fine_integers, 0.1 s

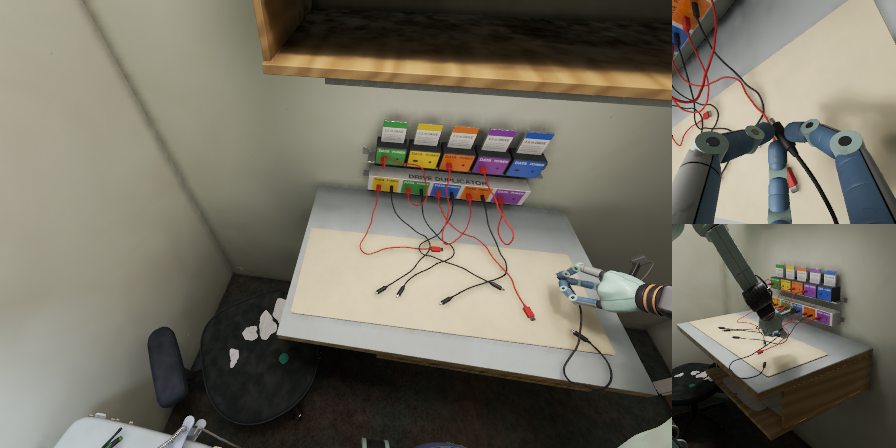R 468 -313 914, 57 36 -74, -59 -44 -68, 11, tips 0 -19 147, 13 2 144, -7 -3 141. Base. Head 8 50. Camera 46 221 1554, 64 9 -77, 14 -99 0
46802,-31350,91411,-21818,11303,-4844,1094,0,-1906,14671,1345,160,14423,-724,-291,14117,0,0,0,1411,8713

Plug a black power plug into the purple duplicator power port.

51401,-30796,91906,-21438,12480,-5439,1093,0,-1859,14661,-872,-371,13084,1175,-384,13011,3,-25,1,1406,8716
